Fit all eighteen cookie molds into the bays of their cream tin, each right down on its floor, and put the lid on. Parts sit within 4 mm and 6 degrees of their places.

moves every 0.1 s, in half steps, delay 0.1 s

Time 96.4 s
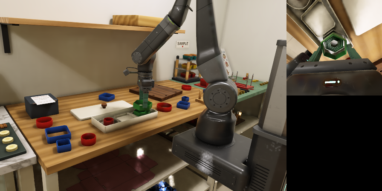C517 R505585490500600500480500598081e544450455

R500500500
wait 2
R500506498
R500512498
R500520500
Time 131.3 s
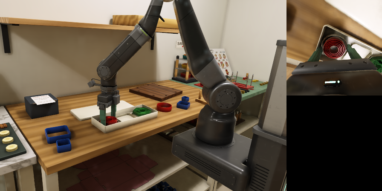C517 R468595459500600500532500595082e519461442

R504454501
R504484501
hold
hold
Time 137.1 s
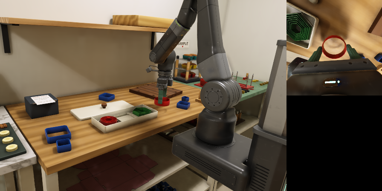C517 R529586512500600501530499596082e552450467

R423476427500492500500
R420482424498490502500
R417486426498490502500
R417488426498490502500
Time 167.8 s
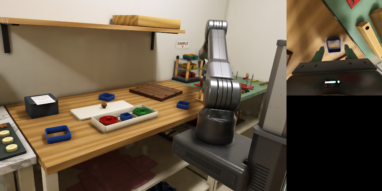C517 R621590610500600500600500508068e592493530

R498518491
R499518494
R501516496
R500514498
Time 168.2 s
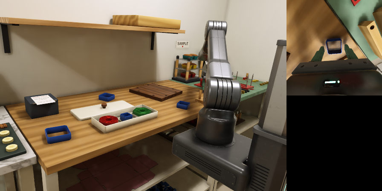C517 R621594609500600500600500509068e592494531

R498510498
hold
hold
hold
hold
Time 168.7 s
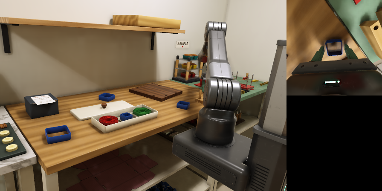C517 R621596609500600500600500509068e592495531

hold
R499496496
hold
hold
hold
R501498496500500500482
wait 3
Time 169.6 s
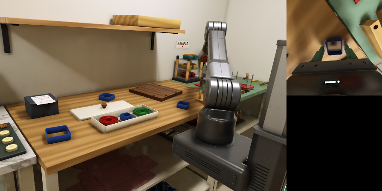C517 R621596609500600500600500509068e592495531

hold
hold
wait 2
R498472498
R497450495
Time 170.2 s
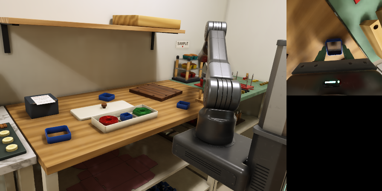C517 R621595608500600499600500509053e592494531

R482448480502496500500
R463462460500494500500
R447468442500492500500
R436470432500492500500
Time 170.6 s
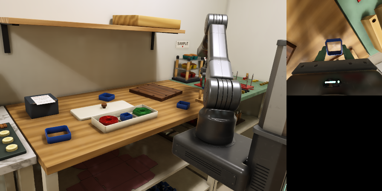C517 R615586603500600500599500512053e589486526

R430470424500490500500
R428470422500490500500
R428470422498490502500
R428470424498490502500
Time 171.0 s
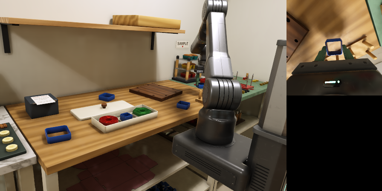C517 R600580588500600501598500519053e581472513

R428468424500490500500
R428466422500490500500
R428478422500490500500
R426492422500490502500
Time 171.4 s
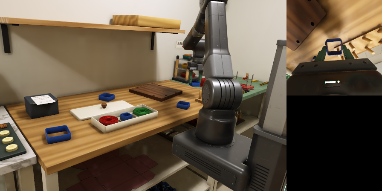C517 R584573571500600501596500526053e574461499

R424500421500490502500
R424500421498490500500
R424502421498490500500
R426502422500490500500
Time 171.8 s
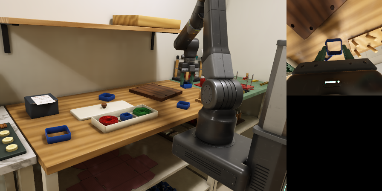C517 R567573555500600500594500534053e568454486

R427502420500490502500
R425500419500490502500
R424502421500490502500
R426502422500490500500
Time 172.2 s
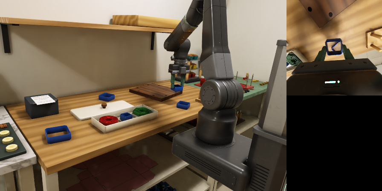C517 R551574538500600500591500541053e563450475

R426502422500490500500
R424502421500490502500
R424502423498490502500
R424502423498490502500
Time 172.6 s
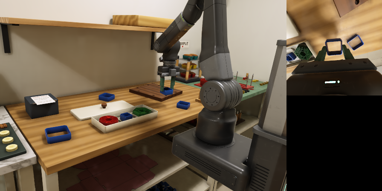C517 R534575521500600501588499548053e559448465

R426502422500490502500
R424502421500490502500
R424502421498488500500
R424502423498488500500
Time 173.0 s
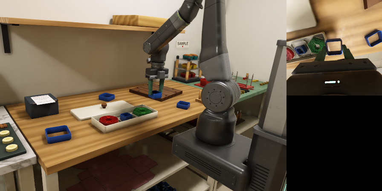C517 R518575505500600500584500554053e556447457

R424502423500490502500
R424502423500490502500
R427504426498490502500
R431506431498490502500
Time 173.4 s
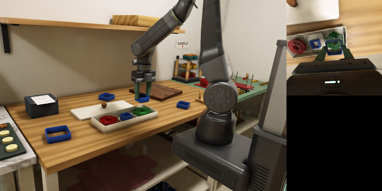C517 R502576488500600501579499561053e551448452

R439510440500492502500
R449512449500494500500
R463514464498496500500
R474514476
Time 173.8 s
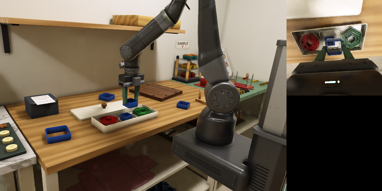C517 R489578476501600500576499565053e544449448

R488520489500498502500
R499524496
R502520500
R502514500
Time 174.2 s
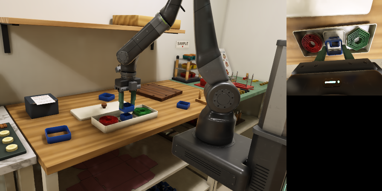C517 R487583473500600500575500566053e538451448

R502506500
R502502500
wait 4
R502498502
R504500503
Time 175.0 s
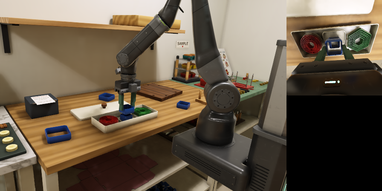C517 R487585473500600500575500566053e536452448

hold
R502500500
hold
hold
R500504500
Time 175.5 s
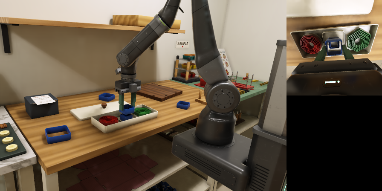C517 R487585474500600500575500566053e536452448

R500510502
R500518502
R502524500
R502530498
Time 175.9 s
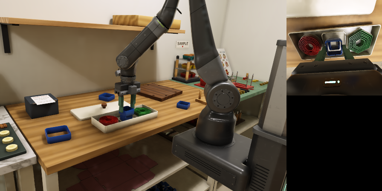C517 R487588474500600500575500566053e534453449

R504532499
R504526501
R502518500
R502508498
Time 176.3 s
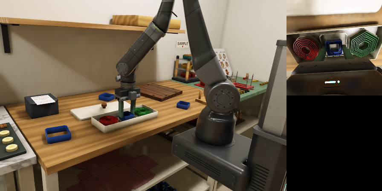C517 R487594474500600500575500566053e528456450

R502502498
hold
R502500500
R502500500500500500524
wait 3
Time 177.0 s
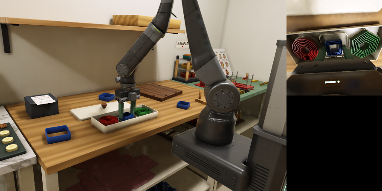C517 R487595474500600500575500566053e527456450

hold
hold
hold
hold
R502470500
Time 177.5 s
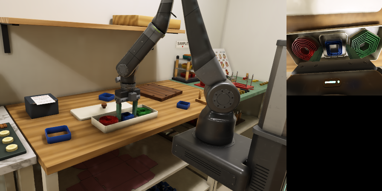C517 R487595474500600500575500566077e527456450

R505444503
R521446515500498500500
R539466528500496500500
R559476543500492500500
